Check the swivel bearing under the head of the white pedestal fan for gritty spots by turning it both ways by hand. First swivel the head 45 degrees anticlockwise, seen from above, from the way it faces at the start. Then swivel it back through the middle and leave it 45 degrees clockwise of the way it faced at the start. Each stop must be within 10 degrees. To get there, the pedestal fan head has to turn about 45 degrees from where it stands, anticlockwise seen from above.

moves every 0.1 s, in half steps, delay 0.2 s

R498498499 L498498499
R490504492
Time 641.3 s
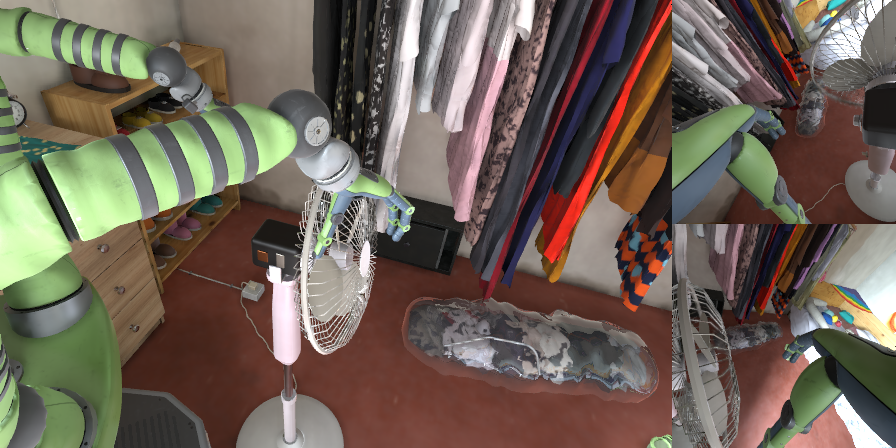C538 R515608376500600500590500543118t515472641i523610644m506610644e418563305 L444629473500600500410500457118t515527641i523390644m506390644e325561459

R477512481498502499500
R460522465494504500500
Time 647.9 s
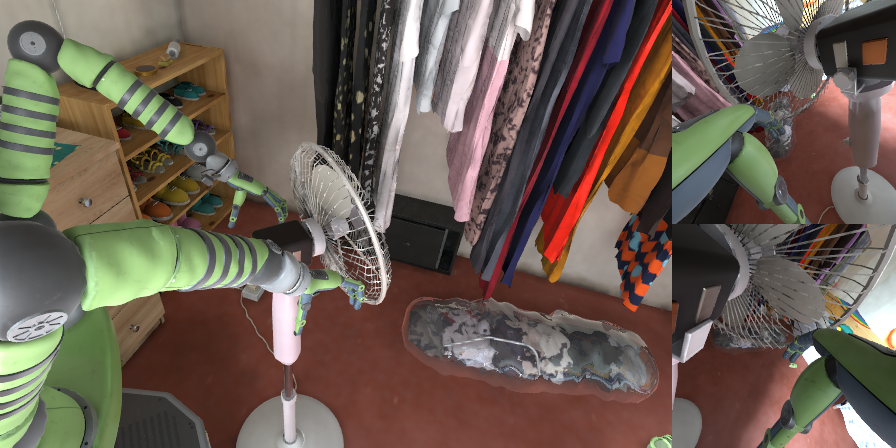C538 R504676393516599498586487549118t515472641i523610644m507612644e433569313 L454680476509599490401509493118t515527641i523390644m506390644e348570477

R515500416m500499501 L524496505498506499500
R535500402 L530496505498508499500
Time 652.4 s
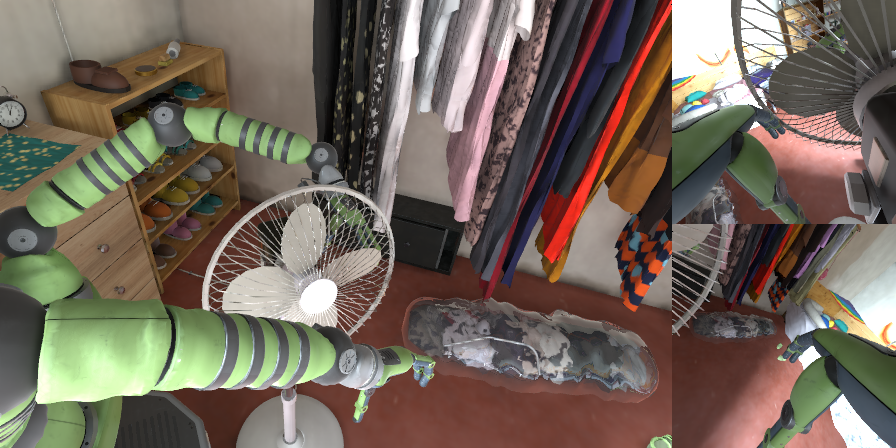C538 R534676348516599497586488550118t515472641i523610644m507611644e433572297 L514674437496596471422515561118t515528641i523388644m507389644e405613483

L481498572i501499499
L480500593i500503500
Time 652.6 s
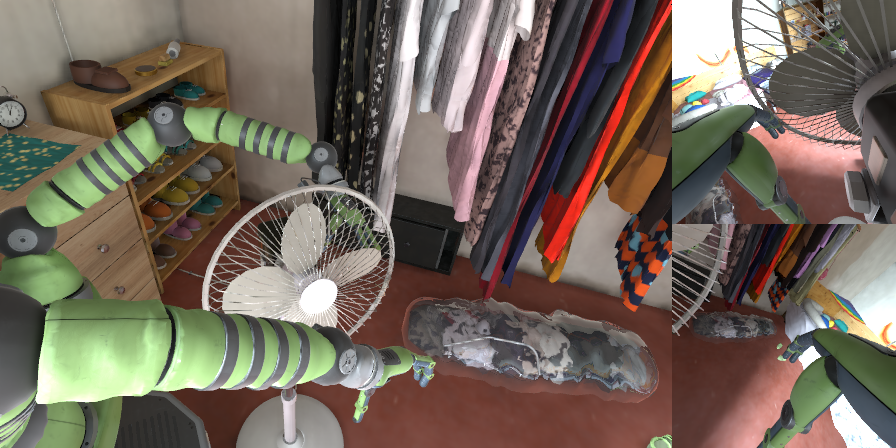C538 R534676348516599498586488549118t515472641i523610644m507611644e433572297 L513673439496596471422515561118t515528641i524386643m507389644e404613485

L479498601i499504501
L481498595
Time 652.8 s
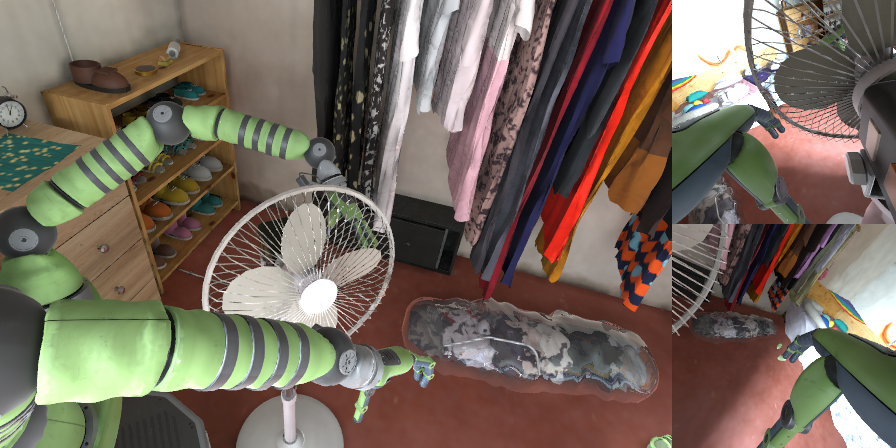C538 R534676348516599498586488549118t515472641i523610644m507611644e433572297 L512674446496596471422515561118t515528641i524387643m507389644e402614487

L487498580
L489500562
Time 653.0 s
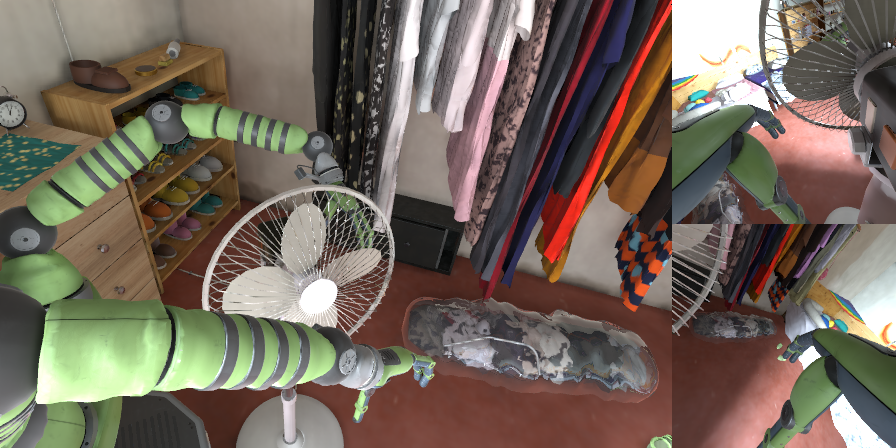C538 R534676348516599497586488549118t515472641i523610644m507611644e433572297 L510673455496596471422516561118t515528641i523389644m507389644e400615490

L493500536
L495498518
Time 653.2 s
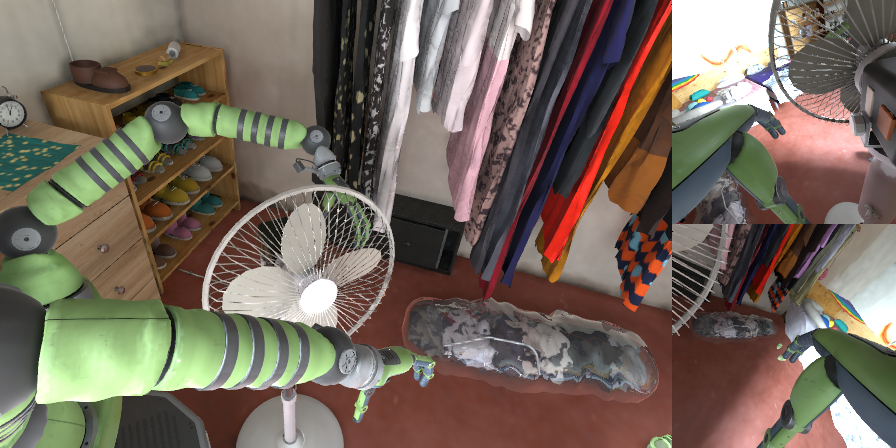C538 R534676348516599497586488549118t515472641i523610644m507611644e433572297 L510674461496596471422516561118t515528641i523390644m507389644e400616492

hold
hold
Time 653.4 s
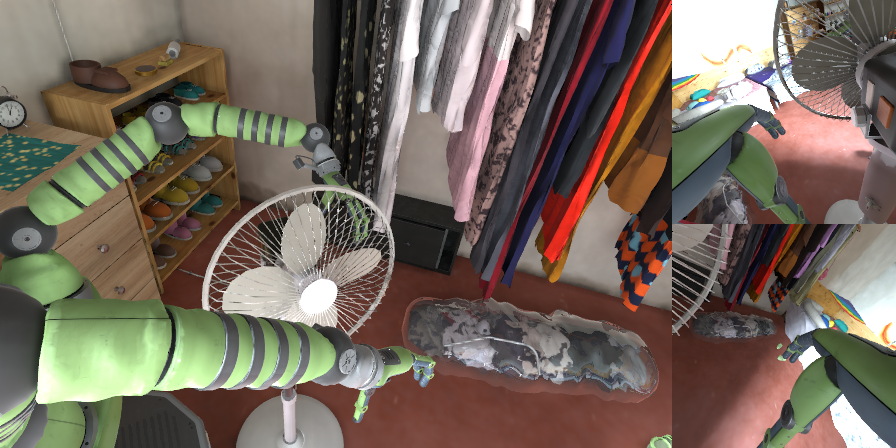C538 R534676348516599497586488549118t515472641i523610644m507611644e433572297 L509674463496595471422516561118t515528641i523390644m507389644e399617493

hold
hold
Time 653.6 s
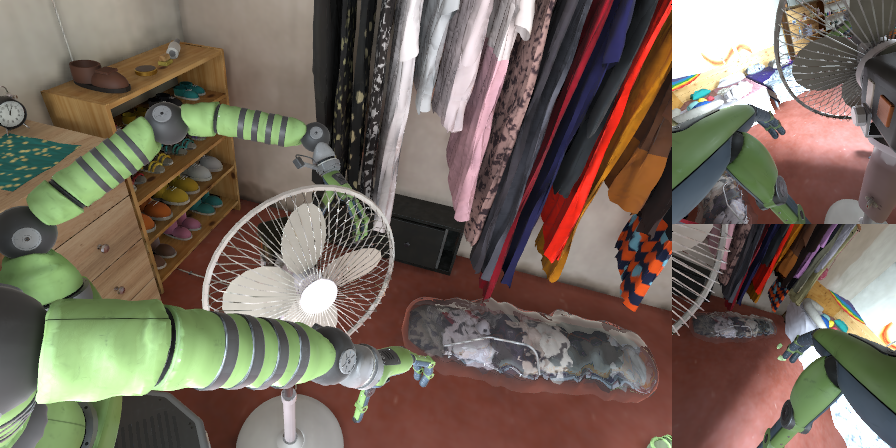C538 R534676348516599497586488550118t515472641i523610644m507611644e433572297 L509674463496596471422516561118t515528641i523390644m507389644e399617492

hold
hold
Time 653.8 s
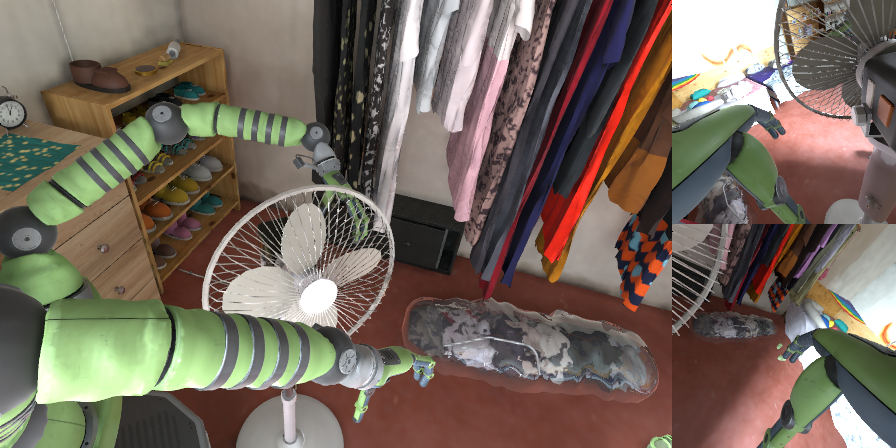C538 R534676348516599497586488550118t515472641i523610644m507611644e433572297 L509674463496596471422515561118t515528641i523390644m507389644e399617492

hold
hold
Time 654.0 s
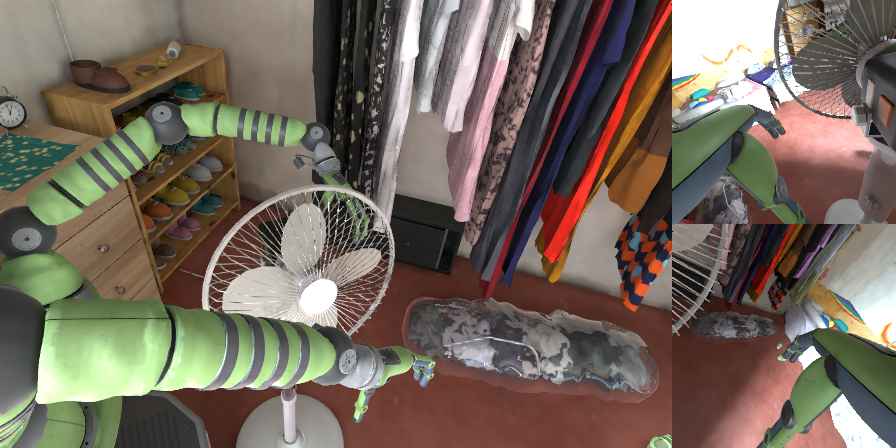C538 R534676348516599497586488550118t515472641i523610644m507611644e433572297 L509674463496596471422515561118t515528641i523390644m507389644e399617492

hold
hold
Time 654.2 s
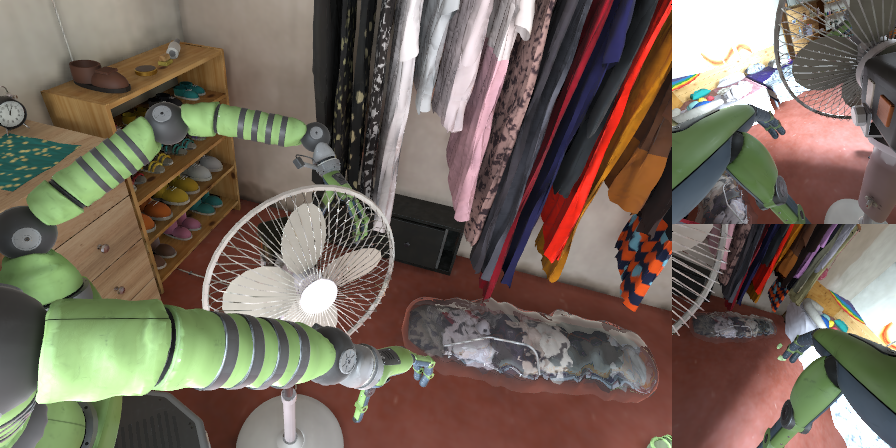C538 R534676348516599497586488550118t515472641i523610644m507611644e433572297 L509674463496596471422515561118t515528641i523390644m507389644e399617492

done
